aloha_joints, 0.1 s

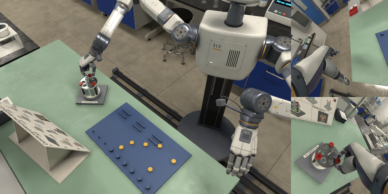R joints 43 124 -70 110 67 -44 73, 297 -685 126, -1 0 -100, 49 -87 0, 11, tips 14 29 124, 17 66 125, 7 44 69, -10 41 63, -22 41 56. L joints 80 30 -60 100 51 -98 56, 608 112 230, 0 0 -100, -100 0 0, 96, tips 15 12 123, 21 -106 124, 4 -106 125, -13 -107 122, -28 -104 102. Torso joints 630. Base. Camera 1084 14 1008, -61 -28 -74, -37 93 -6
[1.391, 0.532, -1.043, 1.746, 0.895, -1.702, 0.978, 1.00, 0.015, 0.012, 0.123, 0.021, -0.106, 0.124, 0.004, -0.106, 0.125, -0.013, -0.107, 0.122, -0.028, -0.104, 0.102, 0.749, 2.159, -1.218, 1.926, 1.166, -0.763, 1.266, 0.12, 0.014, 0.029, 0.124, 0.017, 0.066, 0.125, 0.007, 0.044, 0.069, -0.010, 0.041, 0.063, -0.022, 0.041, 0.056, 0.630, 0.000, 0.000, 0.000]

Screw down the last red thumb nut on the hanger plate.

[1.391, 0.532, -1.043, 1.747, 0.896, -1.702, 0.978, 1.00, 0.015, 0.012, 0.123, 0.021, -0.106, 0.124, 0.004, -0.106, 0.125, -0.013, -0.107, 0.122, -0.028, -0.104, 0.102, 0.749, 2.159, -1.218, 1.926, 1.166, -0.763, 1.266, 0.04, 0.001, 0.035, 0.124, 0.029, 0.061, 0.125, 0.007, 0.044, 0.068, -0.010, 0.041, 0.062, -0.021, 0.041, 0.056, 0.630, 0.000, 0.000, 0.000]
